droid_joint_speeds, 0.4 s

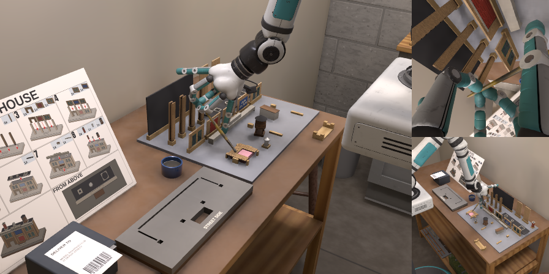R joints 13 41 125 135 33 119, 615 -24 129, 65 25 -72, -18 97 17, 3, tips 0 -8 132, 100 -32 140, 6 8 133, -6 8 133, -100 -33 140. Torso joints 865. Base. Camera -16 952 690, 45 -74 -49, -84 -54 4

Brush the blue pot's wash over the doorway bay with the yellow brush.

[-0.02, 0.02, -0.09, -0.06, -0.05, 0.09, 1.00, 0.000, 0.000, 0.000, 0.000, 0.000, 0.000, 0.000, 0.000, 0.000, 0.000, 0.000, 0.000, 0.000, 0.000, 0.000, 0.000, 0.000, 0.000, 0.000]
